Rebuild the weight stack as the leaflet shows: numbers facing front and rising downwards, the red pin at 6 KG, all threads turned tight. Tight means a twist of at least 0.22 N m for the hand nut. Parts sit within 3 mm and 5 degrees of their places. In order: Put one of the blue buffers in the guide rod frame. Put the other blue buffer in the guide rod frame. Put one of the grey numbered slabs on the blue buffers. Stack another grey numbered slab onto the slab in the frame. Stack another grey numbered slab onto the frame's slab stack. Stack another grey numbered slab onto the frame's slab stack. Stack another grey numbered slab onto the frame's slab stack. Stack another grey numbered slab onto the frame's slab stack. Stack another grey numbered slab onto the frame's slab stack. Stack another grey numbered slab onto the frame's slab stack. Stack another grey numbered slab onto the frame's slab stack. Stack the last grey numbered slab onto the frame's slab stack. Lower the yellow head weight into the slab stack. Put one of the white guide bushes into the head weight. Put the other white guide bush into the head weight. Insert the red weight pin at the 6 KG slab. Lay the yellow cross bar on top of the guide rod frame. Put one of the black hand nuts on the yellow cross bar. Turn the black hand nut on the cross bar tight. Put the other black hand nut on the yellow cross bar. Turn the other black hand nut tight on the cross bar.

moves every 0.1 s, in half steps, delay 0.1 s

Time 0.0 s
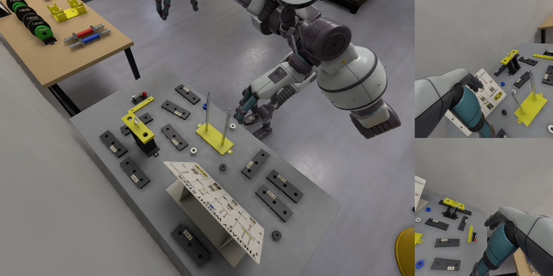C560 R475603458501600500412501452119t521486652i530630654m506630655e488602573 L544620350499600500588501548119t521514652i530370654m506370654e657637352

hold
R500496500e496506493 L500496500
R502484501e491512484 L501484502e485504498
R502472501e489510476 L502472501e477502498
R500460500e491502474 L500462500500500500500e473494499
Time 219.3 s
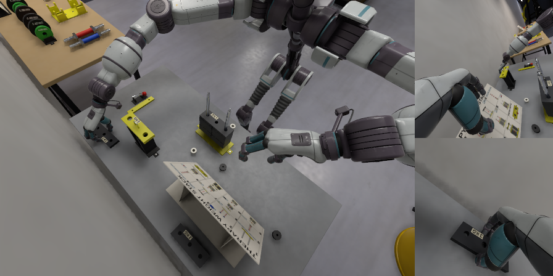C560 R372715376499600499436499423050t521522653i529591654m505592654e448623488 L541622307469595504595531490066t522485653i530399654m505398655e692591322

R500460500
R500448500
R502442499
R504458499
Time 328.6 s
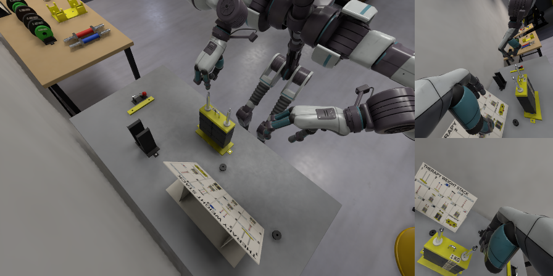C560 R502634389499600499427498432000t530554600i526561654m508554593e456561503 L560621325469595504594531489066t522485653i530399654m505398655e711599332

R413542574502544499500e492536569
R414550572502548499500e491540558
R416556571502548501500e493540548
R418560571502548501500e495538543
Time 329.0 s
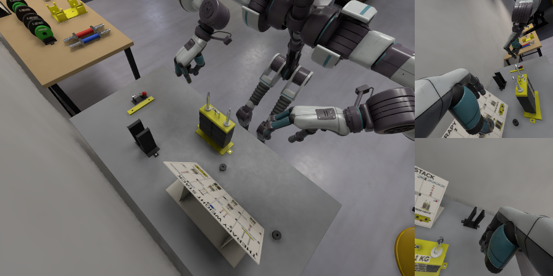C560 R483643405500600499410500457000t530554600i526561654m508554593e454570519 L560622325469595504594531489066t522485653i530399654m505398655e711599332

R420566570502550501500e496538537
R421568568502550501500e495542533
R425572565501550502500e495542528
R427576564501552502500e496542522
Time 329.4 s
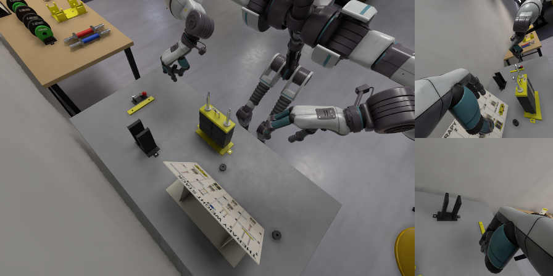C560 R466656420500600500400500492000t530554600i526561654m508554593e453579529 L560621325469595504594531489066t522485653i530399654m505398655e711599332

R426580562502552501500e495540518
R427582560502552501500e494540510
R431584559502552501500e495536504
R433588556501554502500e494536500
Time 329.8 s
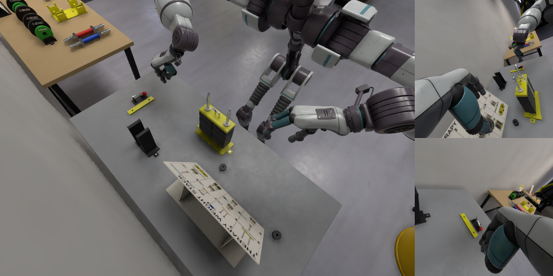C560 R450673434501600500404501529000t530554600i526561654m508554593e452588535 L560621325469595504595531489066t522485653i530399654m505398655e711599332

R435590556501556502500e493532491
R443586549501556502500
R453578540501554502500
R469554523501544502500
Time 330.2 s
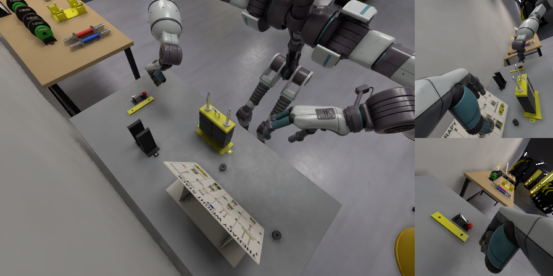C560 R437692446501600500424501565000t530554600i526561654m508554593e451596534 L560622325469595504595531489066t522485653i530399654m505398655e711599332

R485534513502530499500
R495514504502516499500
hold
hold
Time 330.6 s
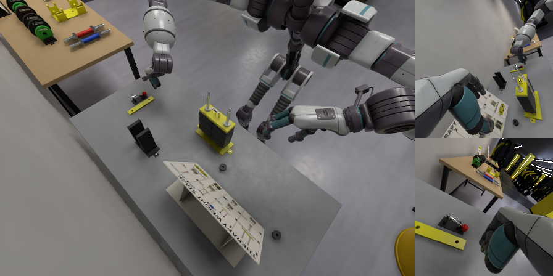C560 R432700449501600500442501581000t530554600i526561654m508554593e450600531 L560622325469595504595531489066t522485653i530399654m505398655e711599332

hold
hold
R490516493
R482534486e494506477
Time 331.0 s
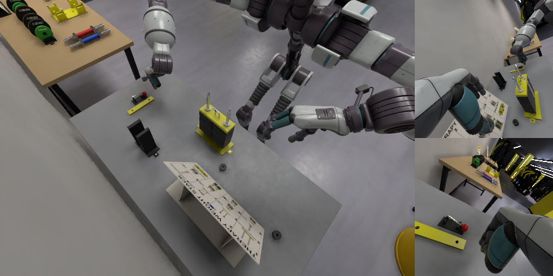C560 R432701449501600500442500581000t530554600i526561654m508554593e449600530 L560621325469595504595531489066t522485653i530399654m505398655e711599332

R484544488e492510473 Le500496500
R492544492e496526485
R497536497e498532492
R501532504e499526502
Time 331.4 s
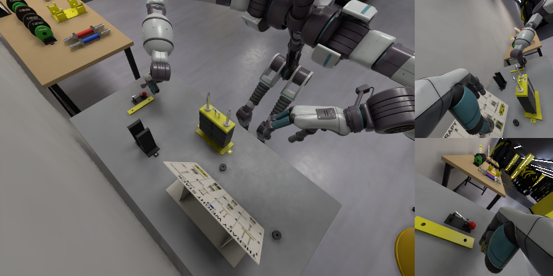C560 R429710446501600501442500581000t530554600i526561654m508554593e448603525 L560621325469595504595531489066t522485653i530399654m505398655e711598332

R501522502
R500518500
R499508498
hold
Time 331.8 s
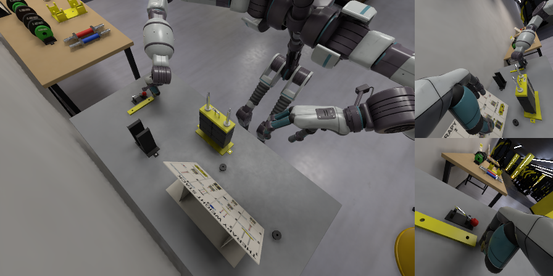C560 R429714447501600500442500581000t530554600i526561654m508554593e448607525 L560621325469595504595531489066t522485653i530399654m505398655e711599332

hold
hold
R488500487
R474500474
R468500467
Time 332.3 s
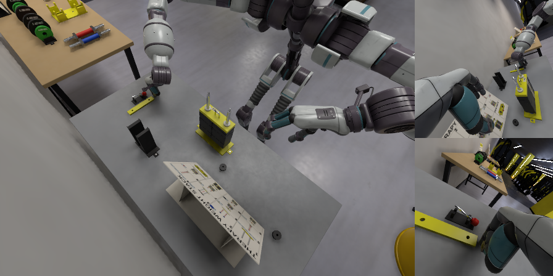C560 R428714446501600500442500581000t530554600i526561654m508554593e448607524 L560621325469595504595531489066t522485653i530399654m505398655e711599332

R468500467
R468500467i500498499e496496464
R468500467
R471500471499500502500
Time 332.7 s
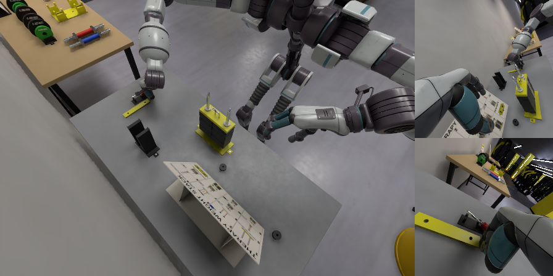C560 R422714439501600500442500582000t530554600i526560654m508554593e447607517 L560621325469595504595531489066t522485653i530399654m505398655e711599332

R477500477i500498499
R484476486i500499500
R495454495
R500434500e502472514
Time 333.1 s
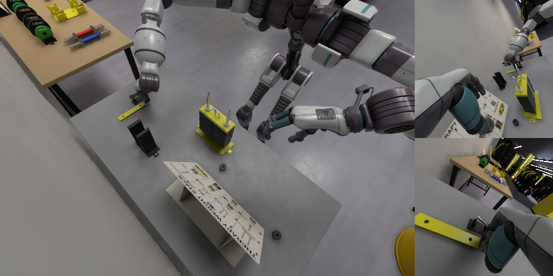C560 R417713434500600500442500582000t530555600i526558653m508554593e446607513 L560622325469595504595531489066t522485653i530399654m505398655e711598332

R502428501i500501500e503466518
R500436500e503470512
R500456500
R500480500
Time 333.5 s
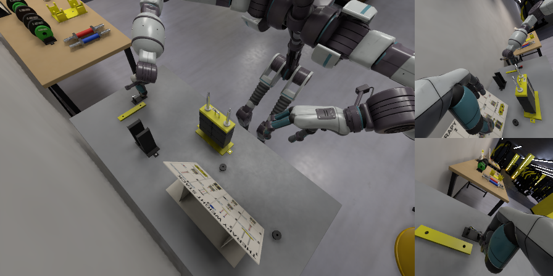C560 R417698434500600499442500581000t530554600i526560654m508554593e447601516 L561621325469595504594531489066t522485653i530399654m505398655e711599332

R500496500
hold
hold
L494510500
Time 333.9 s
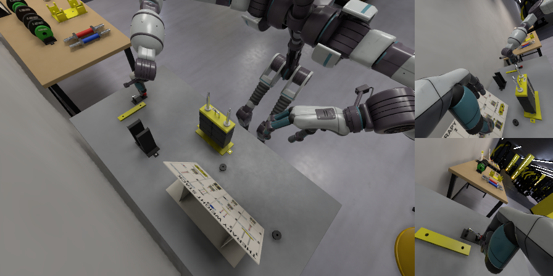C560 R417696434500600500442500581000t530554600i526559653m508554593e447599517 L560622325469595504595531489066t522485653i530399654m505398655e711598332

L485524500
L475552501499506498500
L466576499498514494500
L460600499499522490500
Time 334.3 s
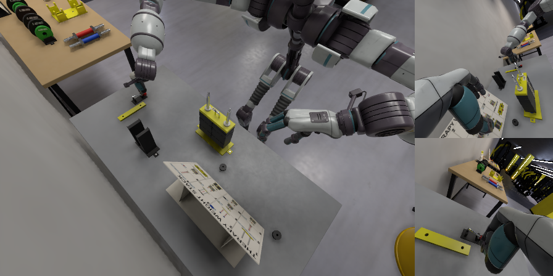C560 R417696434500600500442500581000t530554600i526559653m508554593e447599517 L558627325470595504595530488066t522485653i530399654m505398655e709598330

L456612500497528488500
L458620499497530488500e422500460
L460618499497528488500e418500461
L465610500496520493500e431508468
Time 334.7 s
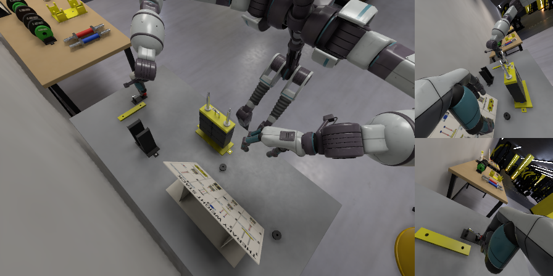C560 R417696434500600500442500581000t530554600i526559653m508554593e447600517 L549651325479598507592522469066t522485653i530399654m505398655e695597322

L469600500497512497500e444516476
L480580502
L490554501
L496526499
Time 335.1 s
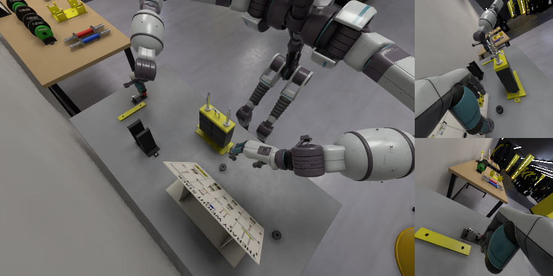C560 R417696434500600500442500581000t530554600i526559653m508554593e447600517 L542672325484598508589518459066t522485653i530399654m505398655e682600316

hold
hold
hold
Ri499502501
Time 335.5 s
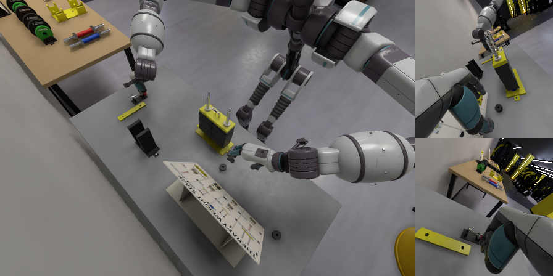C560 R417696434500600500442500581000t530554600i526559653m508554593e447600517 L542676325484598508589518459066t522485653i530399654m505398655e681602316

Rt500501509i498512503
Rt498492533i497531505
Rt494464551i496555502
Rt493441542i497556498
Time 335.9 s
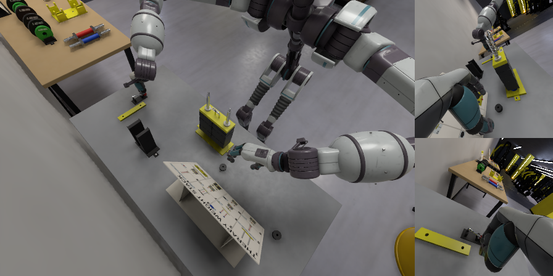C560 R417696434500600500442500581000t528551623i524577658m508554593e447600517 L542676325484598508590518459066t522485653i530399654m505398655e682602316

Rt495443518i499540495
Ri500520495
Rt499485497
hold
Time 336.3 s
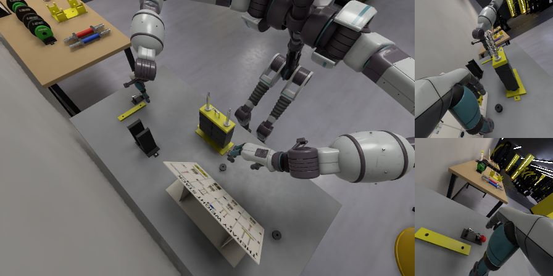C560 R417696434500600500442500581080t522490653i522626654m508554593e447600517 L542676325484598508590518459066t522485653i530399654m505398655e682602316

hold
hold
B497500500
B486500500
B471501500
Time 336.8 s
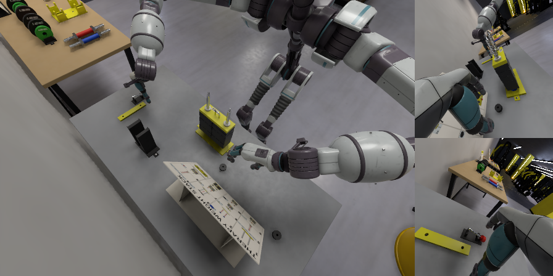C560 R417696434500600500442500581084t522486652i522626654m508554593e447600517 L542676325484598508590518459066t522485653i530399654m505398655e682602316

B457502500
L511490509498500501500 B450502500
B453502500
B464501500
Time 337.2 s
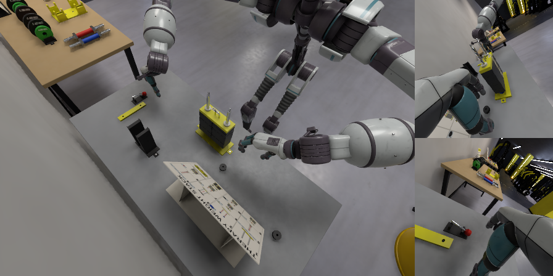C560 R431695447500600500442500582084t522486652i522626654m508554593e459600528 L556675339484598507590518459066t522485653i530399654m505398655e693601327

B481501500
hold
hold
hold
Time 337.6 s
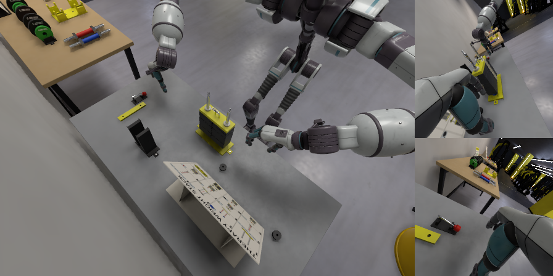C560 R436696452500600500442500581084t521486652i522626654m508554593e467600536 L561675344484598507590518459066t522485653i530399654m505398655e701601335

hold
hold
hold
hold
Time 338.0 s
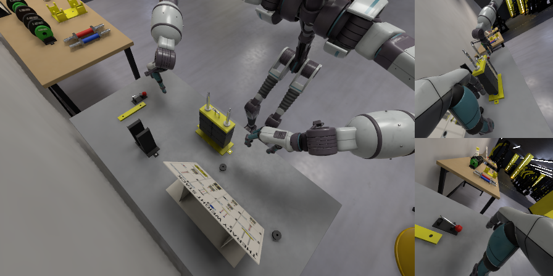C560 R436695452500600500442500582084t521486652i522626654m508554593e466600535 L561675343484598507590518459066t522485653i530399654m505398655e700601334

hold
hold
hold
hold
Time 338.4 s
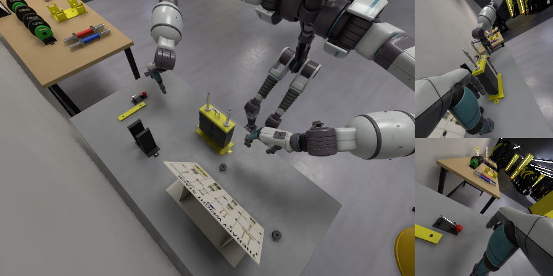C560 R436696452500600500442500581084t521486652i522626654m508554593e466600535 L561676343484598507590517459066t522485653i530399654m505398655e700601334

hold
hold
hold
hold
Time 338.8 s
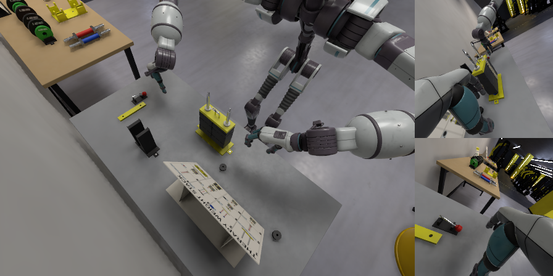C560 R436696452500600500442500581084t521486652i522626654m508554593e466600535 L561676343484598507590517459066t522485653i530399654m505398655e700601334

hold
hold
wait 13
R493494506491496513500t500507502i500497501
R487492512480492526500t500511502i500494501
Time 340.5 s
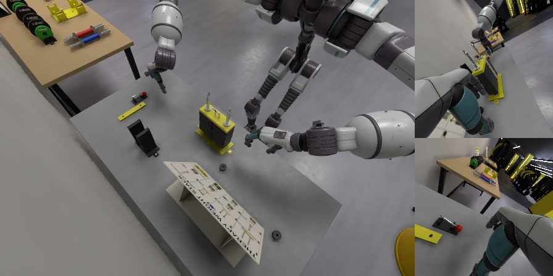C560 R436696452500600500442500581084t521486652i522626654m508554593e466600535 L561676343484598507590517459066t522485653i530399654m505398655e700601334

R474508524471488537500t500513501i500491500
R459528530463484546500t500512500i500490500e520544602
R450546531460484549500t500510499i500491499e524554601
R453552524459484545500t500509500i500491500
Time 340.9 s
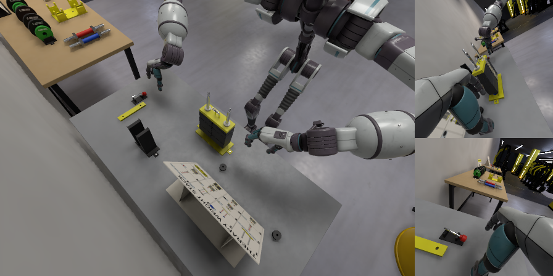C560 R429697455476595480435500576064t522500654i522615655m508554593e469605551 L561675343484598507590518459066t522485653i530399654m505398655e701602334

R463544510466488534500t500510500i500490500e519546553
R476536505476492525500t500510500i500489500e514544534
R487518499485494514500t500511500i500489500
Rt500510500i500489500
